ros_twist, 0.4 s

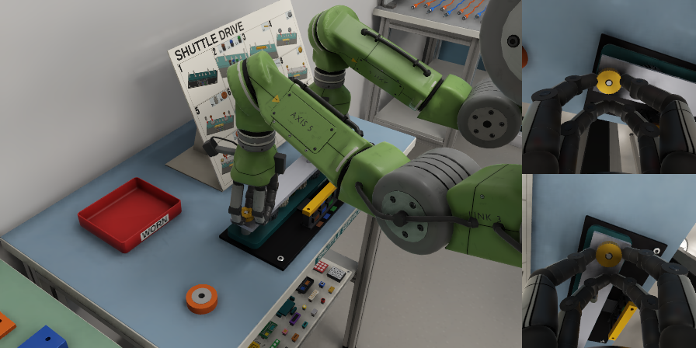R 465 -169 950, -1 0 -100, -94 -35 0, 28, tips 18 -22 146, 18 22 147, -18 8 147, -18 -5 147. L 455 89 951, 0 0 -100, 26 -96 0, 22, tips 19 19 145, 18 -20 146, -18 -4 145, -18 5 145. Base. Camera 75 637 1530, 45 -67 -59, -82 -57 2

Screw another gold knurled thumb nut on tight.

right_twist: {linear: {x: 0.008, y: 0.002, z: 0.000}, angular: {x: 0.00, y: 0.01, z: -0.39}}
right_gripper: {position: 0.007}
right_thumb: {thumb_x: 0.000, thumb_y: 0.069, thumb_z: -0.040}
right_index: {index_x: 0.000, index_y: -0.090, index_z: -0.064}
right_middle: {middle_x: 0.000, middle_y: -0.086, middle_z: -0.074}
right_ring: {ring_x: 0.000, ring_y: 0.083, ring_z: -0.078}
left_twist: {linear: {x: 0.001, y: 0.007, z: -0.001}, angular: {x: 0.00, y: 0.01, z: -0.39}}
left_gripper: {position: 0.008}
left_thumb: {thumb_x: -0.001, thumb_y: 0.037, thumb_z: 0.025}
left_index: {index_x: 0.000, index_y: -0.044, index_z: 0.040}
left_middle: {middle_x: 0.000, middle_y: -0.041, middle_z: 0.047}
left_ring: {ring_x: 0.000, ring_y: 0.041, ring_z: 0.046}
cmd_vel: {linear: {x: 0.000, y: 0.000}, angular: {z: 0.000}}
